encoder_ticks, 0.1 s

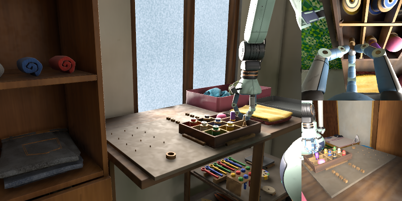R joints 42 19 134 16 21 -6, 240 -233 85, 1 0 -100, 63 -77 1, 13, tips 0 -14 146, 13 8 146, -12 7 146. Torso joints 278. Base. Camera 1 731 366, 57 -79 -23, -81 -59 -2
2525,2266,3578,2226,2283,1985,13,0,-14,146,13,8,146,-12,7,146,278,0,0,2048

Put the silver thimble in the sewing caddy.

2523,2270,3576,2227,2280,1985,0,0,-9,144,7,4,143,-5,3,143,278,0,0,2048
